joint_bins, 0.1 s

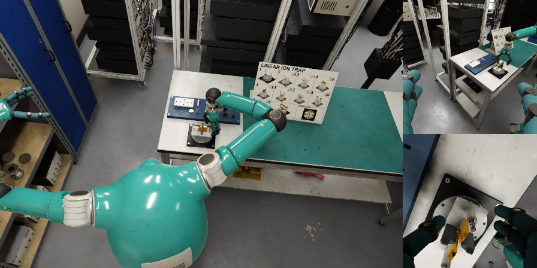R joints 72 96 -66 119 -82 81 34, 362 -372 94, -5 0 -100, -99 -12 5, 66, tips 0 -42 145, 12 41 147, -12 41 146. L joints 50 70 23 93 -57 93 -113, 419 318 450, 35 -87 -34, -92 -38 2, 126, tips 0 75 145, 12 -74 147, -12 -74 147. Torso joints 476. Base. Camera -393 -2 1272, 51 -22 -83, -32 -95 5

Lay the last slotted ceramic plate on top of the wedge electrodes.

128 128 128 128 128 128 128 138 128 128 128 128 128 128 128 128 128 128 128 128 128 128 128 128 255 128 128 128 128 128 128 128 128 128 128 128 128 128
